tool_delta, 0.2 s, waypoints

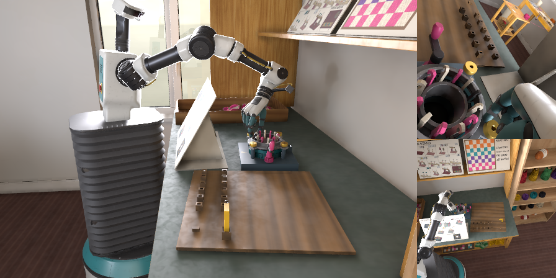R 179 386 1127, 0 100 -1, -74 0 -68, 14, tips 19 30 124, 16 75 126, 7 44 74, -10 40 66, -21 39 60. Base. Camera 477, -1 34 94, 100 2 0

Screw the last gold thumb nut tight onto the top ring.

R485503500501500500502t496495501i499495499m500500500r500500500l500500500
